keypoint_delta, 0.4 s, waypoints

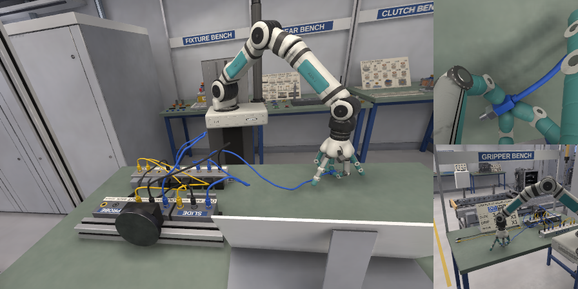R 387 450 631, -4 100 1, -22 -2 97, 14, tips 0 -15 132, 100 -33 140, 8 12 131, -8 12 131, -100 -33 140. Base. Camera 473, -4 41 91, 99 11 0

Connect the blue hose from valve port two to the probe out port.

R470439507449494521459493496t500511492i499501501m496492496r504493495l501500501 B500500500
